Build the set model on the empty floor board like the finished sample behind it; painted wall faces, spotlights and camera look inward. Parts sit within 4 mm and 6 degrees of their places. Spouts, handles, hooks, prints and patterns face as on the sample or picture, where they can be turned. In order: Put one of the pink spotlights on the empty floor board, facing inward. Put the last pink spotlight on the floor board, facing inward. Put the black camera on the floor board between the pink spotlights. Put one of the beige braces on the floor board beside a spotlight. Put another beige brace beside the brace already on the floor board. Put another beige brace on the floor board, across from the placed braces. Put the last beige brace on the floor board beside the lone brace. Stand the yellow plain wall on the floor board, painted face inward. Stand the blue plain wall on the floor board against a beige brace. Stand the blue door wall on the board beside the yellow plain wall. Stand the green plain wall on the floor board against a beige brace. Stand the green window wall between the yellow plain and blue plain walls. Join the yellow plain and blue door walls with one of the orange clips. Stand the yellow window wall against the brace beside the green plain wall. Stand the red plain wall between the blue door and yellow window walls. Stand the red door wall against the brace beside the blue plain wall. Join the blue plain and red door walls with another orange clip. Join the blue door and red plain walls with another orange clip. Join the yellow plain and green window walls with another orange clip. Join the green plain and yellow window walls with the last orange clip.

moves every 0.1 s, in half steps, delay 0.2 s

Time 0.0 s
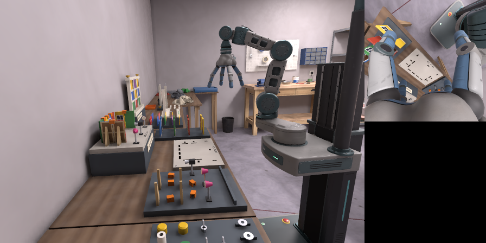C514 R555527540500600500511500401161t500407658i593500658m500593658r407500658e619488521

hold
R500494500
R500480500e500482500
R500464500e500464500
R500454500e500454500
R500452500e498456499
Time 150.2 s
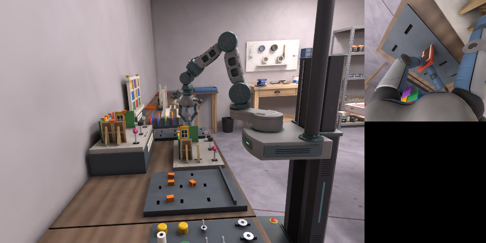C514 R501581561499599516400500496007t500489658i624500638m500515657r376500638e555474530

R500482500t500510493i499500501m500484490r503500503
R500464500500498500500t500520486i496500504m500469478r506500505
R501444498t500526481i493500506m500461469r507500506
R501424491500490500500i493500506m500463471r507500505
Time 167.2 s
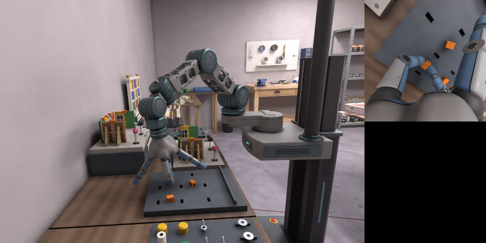C514 R481595415517599501505500400013t500486657i624500639m500517658r376500639e515497459

R501408542500540500500i493500506m500463471r507500505
R504414563500548500500i493500506r507500505
R506428578501550498500t500523485i493500505m500462471r507500505
R507446591499552497500i493500505r507500505
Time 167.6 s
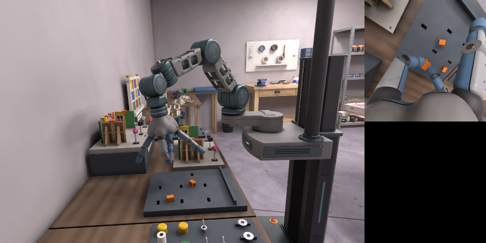C514 R481579421516599497483499401009t500487655i617500644m500515656r383500644e519489466

R507460598499552497500r507500505
R508474606501552498500i493500504r507500505
R507484608501550498500i494500504r507500504e539478579
R507492608501550498500i494500503r508500504
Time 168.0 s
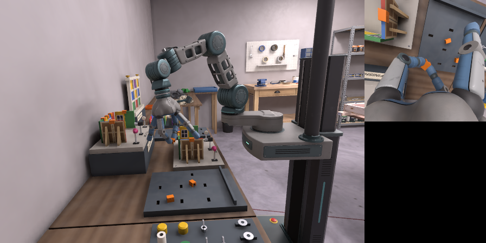C514 R483568440514599491448499415009t500487655i610500649m500515657r391500650e527480483

R507498608501550498500i495500503r506500503
R508502606501550498500r506500503
R508504606500552500500i496500502
R509506609500552500500
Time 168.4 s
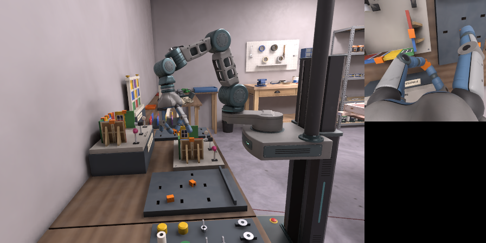C514 R484567463510599487420500440009t500487655i604500653m500515657r399500654e536476498

R509506609501550498500
R507508608501548498500i498500501m500462470
R507510605500546500500
R507514594500534500500i498500501
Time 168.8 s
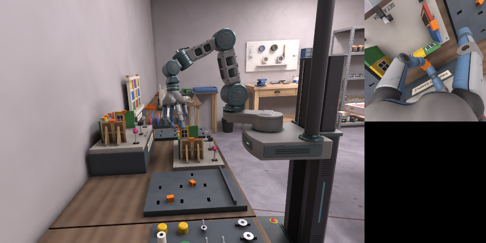C514 R486568489504599483402500478009t500487655i600500655m500515656r402500655e547473512

R504516577500520500500
R502524547503510499500
R501526520
R501518503
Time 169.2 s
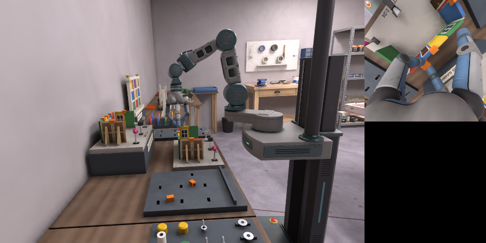C514 R487571504501598482400500496009t500487655i599500656m500515656r402500655e549473517

hold
hold
hold
hold
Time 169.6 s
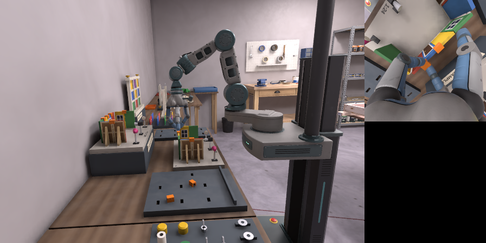C514 R487574506501599483400500496009t500487655i598500656m500515656r402500655e548473517

hold
R500502500
R503504499499500502500
R503506499
R500508500501502503500
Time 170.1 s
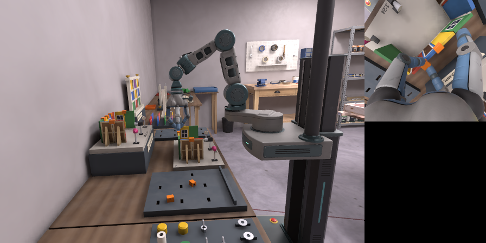C514 R487575505501599483400500496009t500487655i598500656m500515656r402500655e548473517

R500510500t500522486i499500500
R500512500500500500500
R500512500
R500512500
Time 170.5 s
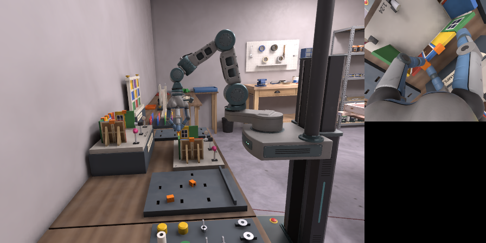C514 R487577505499599483400499497009t500487655i598500656m500515656r402500655e548473517

R500514500
R500514500
R500514500
R500516500
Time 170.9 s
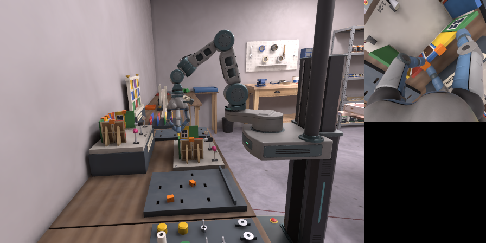C514 R487578505499599483400499497009t500487655i597500656m500515656r402500655e547474517

R500520500
R500500500t500524484m500463472
hold
hold
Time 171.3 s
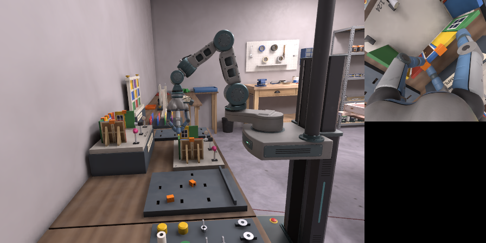C514 R487579505499599483400499497009t500487656i597500656m500515656r402500655e546474517

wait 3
R502500501t500517490m500472482
Rt500505498m500491496
R500500500t500499500m500501500
R500500500t500497500m500503500
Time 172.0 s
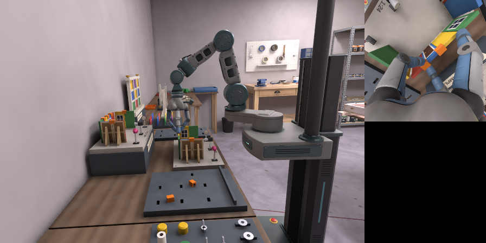C514 R487579505499599483400499497010t500487656i597500656m500515656r402500655e547474517

R500500500t500494500i502500499m500505500r498500499
R500496500t500488501i513500493m500511500r487500493
R500482500t500488501i515500492r482500489
R499466494t500493501i515500491m500507500r483500489
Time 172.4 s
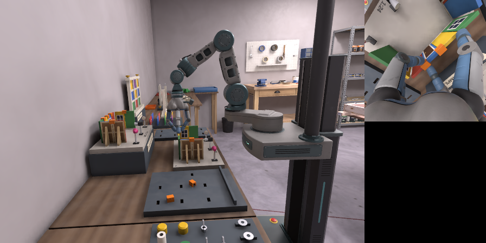C514 R487578505500599483400499497018t500482656i598500655m500519657r401500655e547474517

R498452474502506501500i514500490r486500490
R498448448503512499500i513500490r490500492
R497460418506522499500i510500492r493500494
R496476401508530498500r496500496
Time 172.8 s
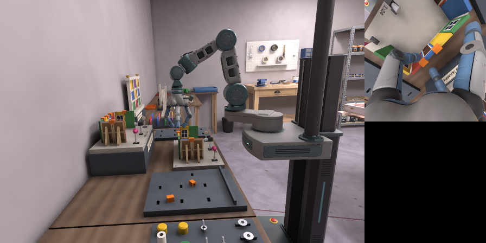C514 R487572504499599484400499499036t500473657i614500647m500527657r384500645e550473516

R494492393508534498500
R495500391508536498500i501500499
R494508393508538496500
R494512393508538496500r499500500
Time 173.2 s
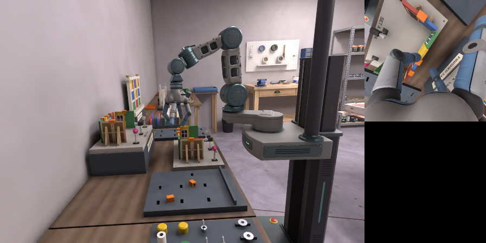C514 R486566484497599489402499519036t500473657i624500639m500528657r377500639e552472507

R494514393508536496500
R494516393507536497500
R496518394507536497500
R495518396508536496500
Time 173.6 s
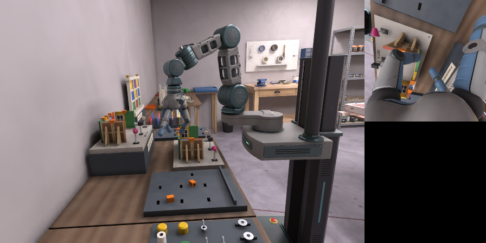C514 R485569459499600497412500548036t500473657i624500638m500528657r376500638e543473489

R493520395506536494500
R493522395506536494500
R495526396506536494500
R497528397504538493500
